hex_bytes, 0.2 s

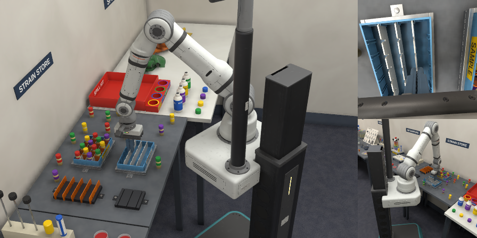R -250 1145 1436, -1 100 1, -98 -1 22, 1. Base. Camera 1190, -2 57 82, 100 4 0

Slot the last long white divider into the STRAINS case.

8007FD833800800800FFF800800800
